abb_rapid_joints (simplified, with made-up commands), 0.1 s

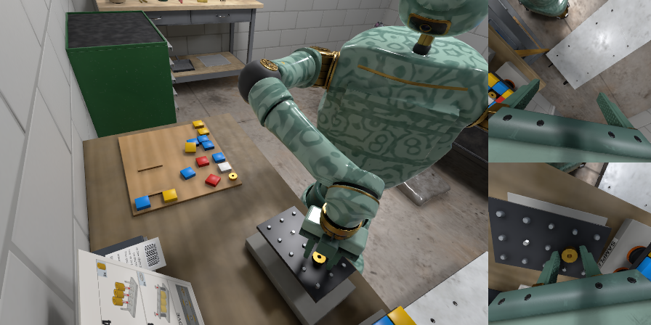R joints 112 17 -110 82 130 -91 94, 550 -77 118, 0 0 -100, 10 99 0, 39. L joints 104 58 -71 94 -145 145 159, 506 356 257, 0 0 -100, 0 100 0, 110. Torso joints 262. Base. Camera 882 -148 625, -70 -25 -67, -40 91 7
T_ROB_R: MoveAbsJ [112.2,17.5,-109.6,82.3,130.0,-90.5,93.9], v10, fine, tool0;
T_ROB_R: g_MoveTo 38.7;
T_ROB_L: MoveAbsJ [103.7,58.3,-70.7,94.3,-144.8,145.4,158.9], v10, fine, tool0;
T_ROB_L: g_MoveTo 110.0;
Set_torso [261.8];
Set_base [0.0,0.0,0.0];

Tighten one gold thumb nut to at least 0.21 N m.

T_ROB_R: MoveAbsJ [108.6,18.4,-104.1,82.2,127.6,-95.4,69.7], v300, fine, tool0;
T_ROB_R: g_MoveTo 39.2;
